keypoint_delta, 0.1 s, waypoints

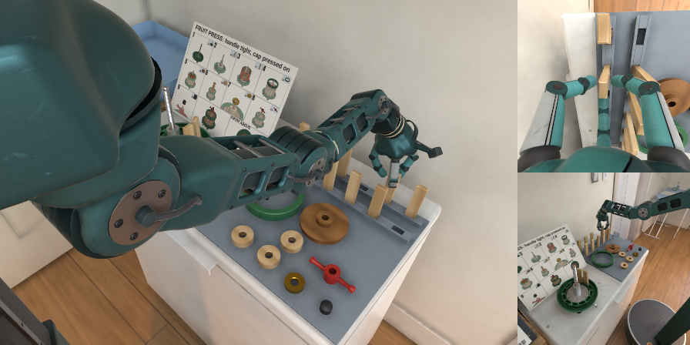R 336 676 669, 17 99 -2, -94 16 -30, 27, tips 0 -22 153, 19 11 152, -19 11 153. Base. Camera 789, 1 71 71, 100 -1 0

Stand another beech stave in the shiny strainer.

R499499500489502495512498503t500507500i494496499m507496498 B500500500
